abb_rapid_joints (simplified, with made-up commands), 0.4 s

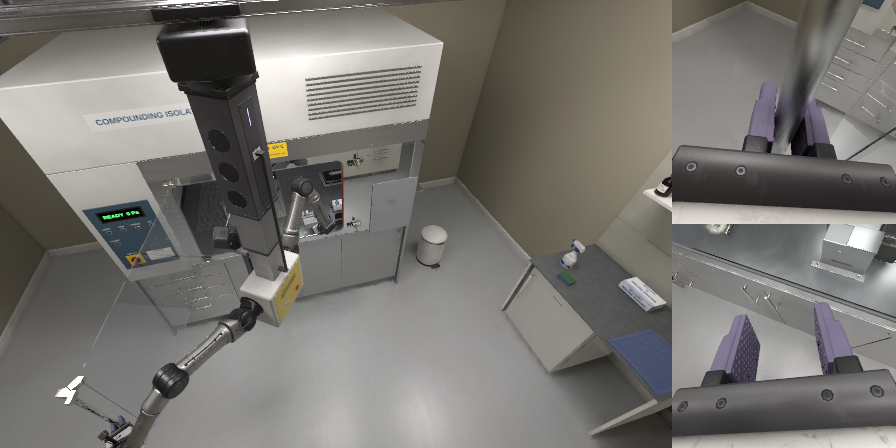R joints -3 143 -120 140 -94 -75 9, 37 -561 232, 75 -32 -58, -40 -92 -1, 50. L joints 152 69 124 58 69 95 -131, 324 776 229, 87 -47 -15, -48 -88 0, 17. Torso joints 359. Base. Camera -693 781 1722, 28 -66 -69, -93 -37 -2
T_ROB_R: MoveAbsJ [-3.2,143.2,-119.6,139.9,-93.5,-74.8,8.7], v10, fine, tool0;
T_ROB_R: g_MoveTo 50.1;
T_ROB_L: MoveAbsJ [152.5,69.2,123.9,57.6,69.0,94.8,-130.7], v10, fine, tool0;
T_ROB_L: g_MoveTo 16.9;
Set_torso [359.0];
Set_base [0.0,0.0,0.0];

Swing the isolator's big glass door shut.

T_ROB_R: MoveAbsJ [-3.3,143.3,-119.3,139.7,-93.4,-74.8,9.0], v30, fine, tool0;
T_ROB_L: MoveAbsJ [152.7,68.7,124.2,59.2,69.3,94.4,-131.2], v50, fine, tool0;
T_ROB_L: g_MoveTo 11.9;
Set_base [-11.5,-8.8,0.4];
